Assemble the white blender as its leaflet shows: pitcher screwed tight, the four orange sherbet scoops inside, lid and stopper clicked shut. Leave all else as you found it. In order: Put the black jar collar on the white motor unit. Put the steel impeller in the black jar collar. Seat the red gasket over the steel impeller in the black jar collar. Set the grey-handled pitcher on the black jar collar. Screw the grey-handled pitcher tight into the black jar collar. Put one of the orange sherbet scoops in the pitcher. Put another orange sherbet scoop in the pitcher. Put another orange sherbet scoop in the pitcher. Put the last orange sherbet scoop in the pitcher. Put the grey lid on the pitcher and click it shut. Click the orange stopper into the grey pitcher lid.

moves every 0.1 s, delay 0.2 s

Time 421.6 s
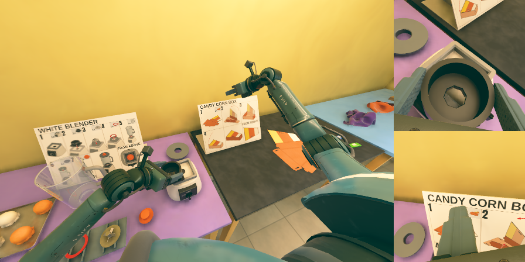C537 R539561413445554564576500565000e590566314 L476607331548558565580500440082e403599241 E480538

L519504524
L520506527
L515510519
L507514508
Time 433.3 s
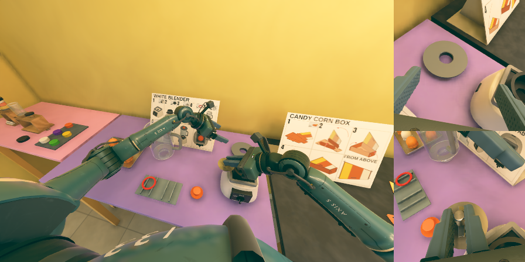C540 R535600330437558551563500577014e612586242 L531597365579559515519500402094e429580311 E515540

R529513503500504500500
R515514502500503500500
R505510501
R501503500
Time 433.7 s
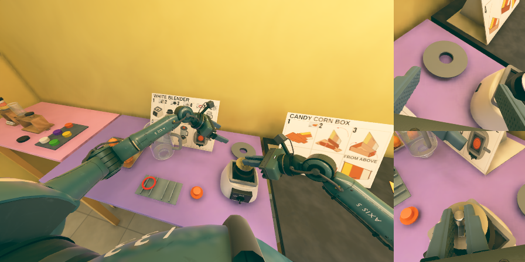C540 R549604331440558555567500574014e617583235 L531597365579559515519501402094e429580311 E515540

hold
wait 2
R500501498
R499502497
R499503497
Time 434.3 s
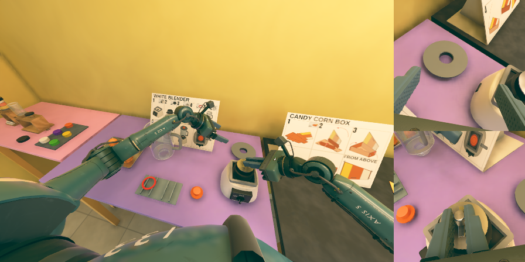C540 R549605331440558555568500574014e617583234 L531597365579559515519501402094e429580311 E515540

R500505499
R500506500
R500506500
R500505500
